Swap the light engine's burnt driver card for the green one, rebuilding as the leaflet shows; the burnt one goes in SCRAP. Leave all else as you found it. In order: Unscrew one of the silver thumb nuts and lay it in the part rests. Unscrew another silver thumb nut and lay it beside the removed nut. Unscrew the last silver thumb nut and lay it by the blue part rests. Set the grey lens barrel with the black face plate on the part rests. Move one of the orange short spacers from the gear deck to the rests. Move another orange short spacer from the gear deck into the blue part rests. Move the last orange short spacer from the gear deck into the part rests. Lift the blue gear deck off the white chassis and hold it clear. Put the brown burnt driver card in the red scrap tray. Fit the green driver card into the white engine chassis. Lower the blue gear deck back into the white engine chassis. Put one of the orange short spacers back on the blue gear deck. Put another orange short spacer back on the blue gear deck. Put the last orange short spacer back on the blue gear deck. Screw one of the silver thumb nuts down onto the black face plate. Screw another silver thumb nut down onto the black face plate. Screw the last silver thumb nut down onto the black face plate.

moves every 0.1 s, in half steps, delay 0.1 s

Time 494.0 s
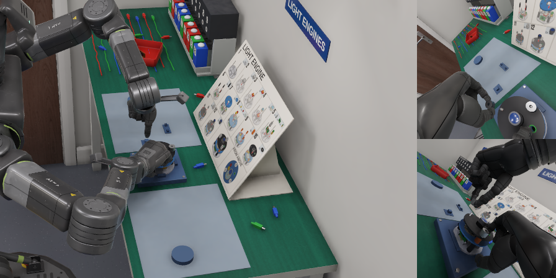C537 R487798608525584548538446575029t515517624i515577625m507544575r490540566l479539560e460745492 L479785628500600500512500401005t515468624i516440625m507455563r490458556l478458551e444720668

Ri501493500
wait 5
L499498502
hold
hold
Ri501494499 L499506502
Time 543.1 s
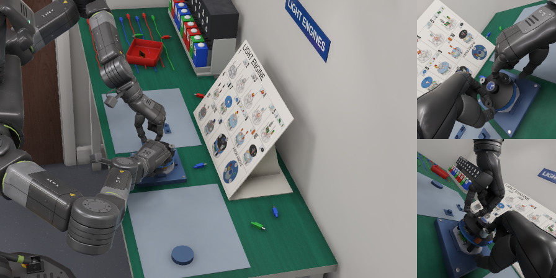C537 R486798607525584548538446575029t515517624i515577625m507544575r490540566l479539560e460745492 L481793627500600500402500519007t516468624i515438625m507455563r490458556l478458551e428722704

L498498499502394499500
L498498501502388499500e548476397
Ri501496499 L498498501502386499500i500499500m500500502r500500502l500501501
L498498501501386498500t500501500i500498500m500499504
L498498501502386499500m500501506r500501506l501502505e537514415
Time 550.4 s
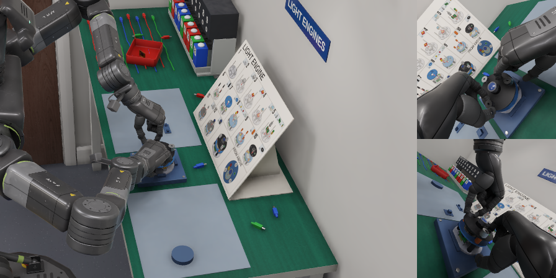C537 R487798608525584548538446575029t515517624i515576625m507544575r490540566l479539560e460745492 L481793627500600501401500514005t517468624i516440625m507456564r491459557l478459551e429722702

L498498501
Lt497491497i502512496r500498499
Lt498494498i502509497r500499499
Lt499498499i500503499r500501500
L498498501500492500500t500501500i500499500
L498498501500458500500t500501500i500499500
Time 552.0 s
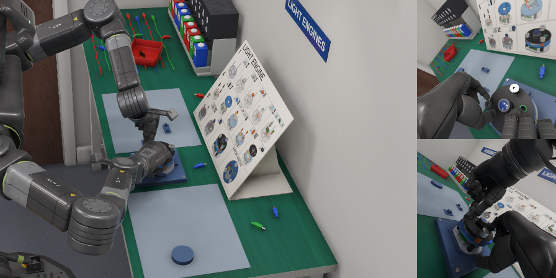C537 R487798607525584548538446575029t515517624i515577625m507544575r490540566l479539560e460745492 L481793627500600501484501401011t516472624i516434626m506457570r490461562l479461557e444720668

L497502503500472500500t499500500m500500502r500499503l500500502
Ri500494500 Lm500500502
L496498501500500500500m500500502
Lm500500502
hold
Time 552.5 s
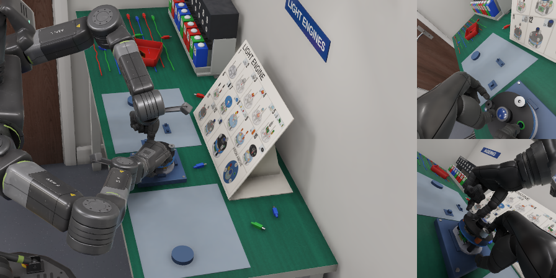C537 R486798607525584548538446575029t515517624i515577625m507544575r490540566l479539560e460745492 L481792627500600501515501401012t515472624i516434626m506457573r490460566l479461560e446725666

L499500502t500496500i500505500
hold
Ri501495500 Lt500496500i500505500
Lt500499500i500506500
Li500503499
Lt501495499i501506498m500500499r500500499l500500499
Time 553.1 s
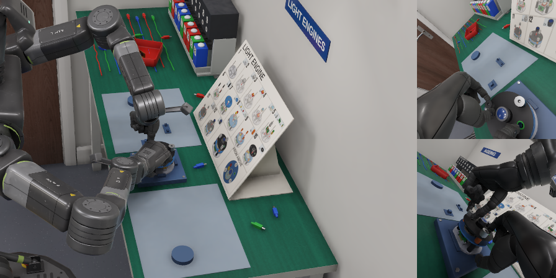C537 R487798607525584548538446575029t515517624i515577626m507544575r490540566l479539560e460745492 L481793627500600501515501401007t515469624i515438626m506457574r490460566l479461560e447725666

L498500501500516500500t501490497i502510496m500500497r500500497l501500497e496490501
L498500501500544500500t501488496i502511496e484458500
L498498501500566500500t501488497m500500497r500500497l501499497e474440505
L498496501500574500500i502511497m500500497r500500497l501500497
L499498502500560500500t499490497m500500497l500500498
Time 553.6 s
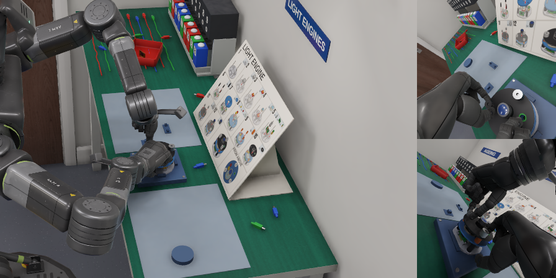C537 R487798607525584548538446575029t515517624i515577626m507544575r490540566l479539560e460745492 L481793627500600501490501401004t516467624i516440625m506456571r490460563l479461557e444719666

L499498502498532501500i502512496m500500497r500500497l500500498
hold
Lt497490497m500500497r500499497l500499498
hold
R496502501i500496499 Lt497492498i501509498
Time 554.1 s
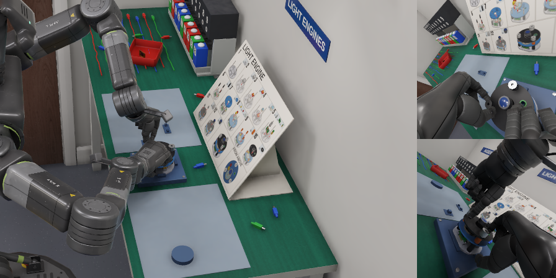C537 R487798607525584548538446575029t515517624i515577626m507544575r490540566l479539560e460745492 L481793627499600501463500407004t518467624i516440625m506456567r490460559l479460553e442716670

R496490501 Lt499497499i500503499m500500501r500500501
R499474498 Lt500501500i500499500m500500502r500501501l500501501
R503456481e479452483 L498498501t500501500r500501501
R507450459498502501500i500502500e462444469 Lt500502500i500498500
R506450446491508507500i500503500e452432470 Lt500502500i500498500e499498498
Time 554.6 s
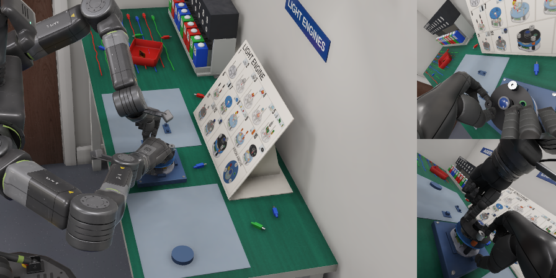C537 R487794606524585547538447575027t515517624i515573625m507544575r490540566l479539560e458741491 L481793627499600500463500407007t518469624i516438626m506456568r490460559l478460553e442716670

R502450446483514513500e452414482 L498494501t500503500i500497500
R495458452478518517500e456402500 L497486503t500501500i500498500
R495460454474522520500e455400508 L499468504500502500500
R496464455474522520500e456420506 L497460505499512498500t499500500i500499500m500500502r500500502l500500502
R494464456474522520500e461446500 L495464505499526498500t498501500r500501503l501501503
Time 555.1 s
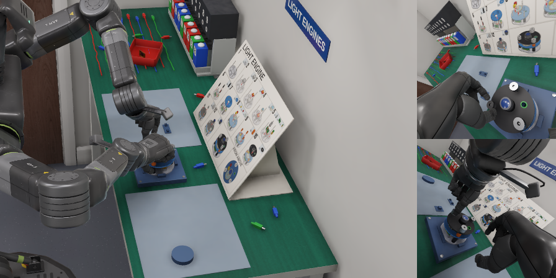C537 R488783592520592533553462576028t515517624i515576625m507544575r490540566l479539560e446720487 L481790627499600501463500407011t518471624i516435626m506456568r490460559l478461553e441714670

R492464457474522520500e465458499 L491468511500534500500i499499500m500500502r500499505
R492466457474522520500e471468500 L487474520500538500500m500500502l501501502
R493468458476520519500e479480500 L481480530500538500500m500500502r500499503l500500502
R493468460478520519500e487490499 L480482534500538500500t499500500m500500502
R493474469481516516500e495496497 L479484535500538500500m500500502r499500502
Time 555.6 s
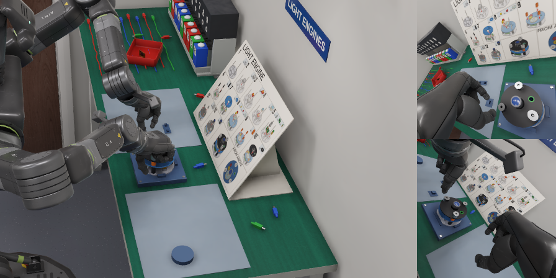C537 R486775580508599510570487570028t515517624i515576625m507544575r490540566l479539560e438711487 L479783631500600501439501421012t516472624i515434626m507456571r491460564l479462557e435710680

R494480477487512512500 L479486537500538500500m500500502l500500501
L479484537500538500500m500500502l500500501
R498494499497502503500 L479486537500538500500
R498498501498500501500 L479484537498538501500l500499501
L477486537498538501500
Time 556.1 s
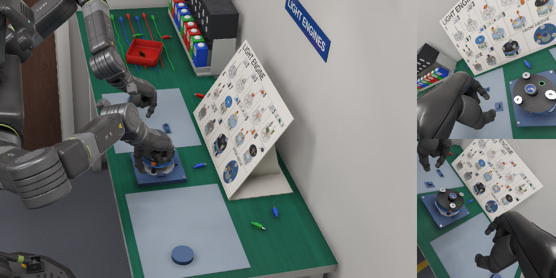C537 R485772574500600500577500564028t515517624i515576625m507544575r490540566l479539560e437710487 L474780639500600501416501445012t515472624i515434626m507457574r490460566l478462559e425709696

L477484536500538500500
L479484535499540498500e438516563
L479484535500540500500
L479486537500538500500
L479484537500538500500
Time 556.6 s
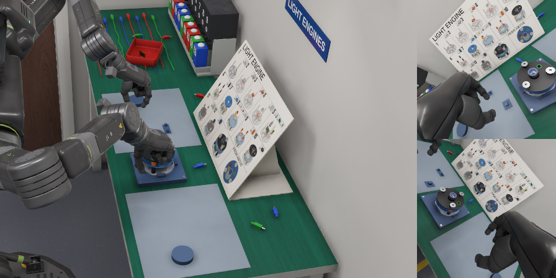C537 R485772574500600500577500564028t515517624i515576625m507544575r490540566l479539560e437710487 L469776648500600500403500476012t515472624i515434626m507457574r490460566l478461560e411713713

L479486537498538501500
L479486535500538500500
L480486533500536500500
L484486525500530500500
L488490518500520500500
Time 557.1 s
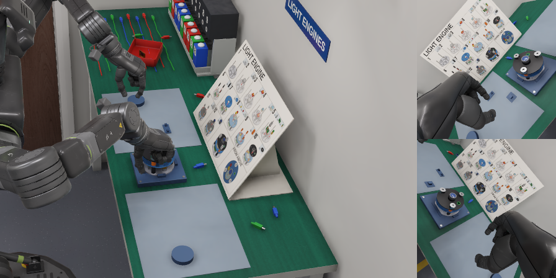C537 R485772574500600500577500564028t515517624i515576625m507544575r490540566l479539560e437710487 L464773657500600500400500508012t515472624i515434626m507457574r490460566l478461560e395722725

L492496510500510500500
L497498503e489498505
hold
hold
hold
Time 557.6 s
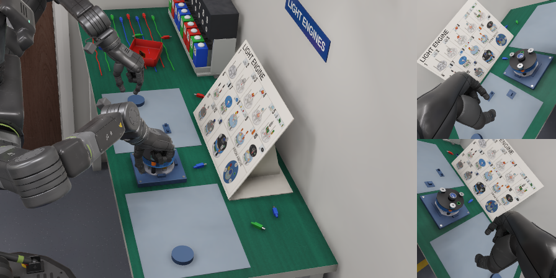C537 R485772574500600500577500564028t515517624i515576625m507544575r490540566l479539560e437710487 L463772659500600499402500518012t515472624i515434626m507457574r490460566l478461560e391724728

hold
hold
L498498499
hold
hold
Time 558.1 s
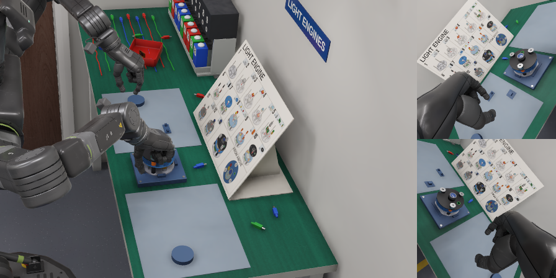C537 R485772574500600500577500564028t515517624i515576625m507544575r490540566l479539560e437710487 L463772659500600499402500517012t515472624i515434626m507457574r490460566l478461560e391724728

hold
hold
hold
hold
hold
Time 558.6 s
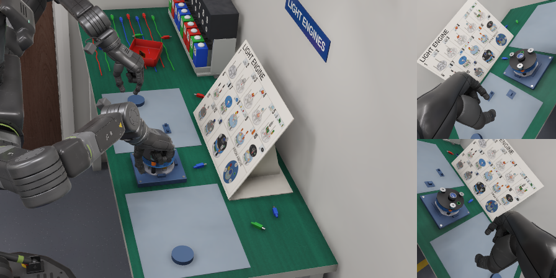C537 R485772574500600500577500564028t515517624i515576625m507544575r490540566l479539560e437710487 L463772659500600500402500517012t515472624i515434626m507457574r490460566l478461560e391724728

done
